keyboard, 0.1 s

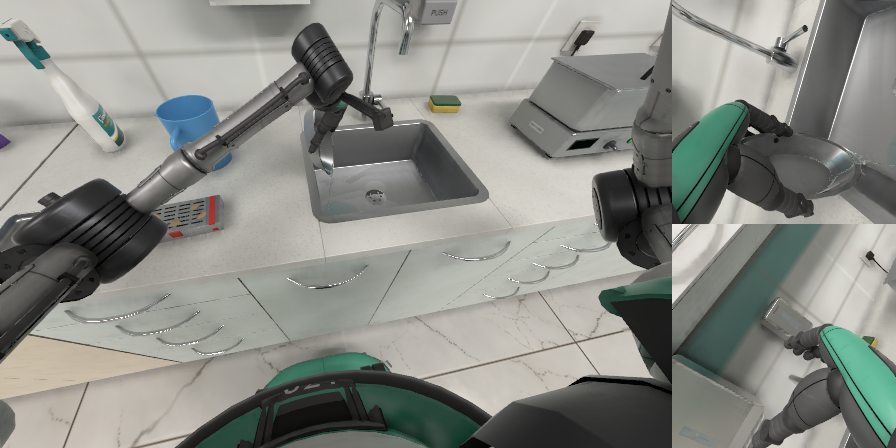R 133 -58 398, -60 -1 80, 80 0 60, 96, tips 15 -12 123, 21 106 124, 4 106 125, -13 107 122, -28 104 102. L -23 282 460, -33 91 24, -41 9 -91, 74, tips 16 4 125, 25 -84 129, 3 -87 127, -14 -80 125, -37 -121 88. Camera 396, 2 80 59, 100 -2 0

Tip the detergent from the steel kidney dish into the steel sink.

L> d2 r2 s1 i1 j3 x15
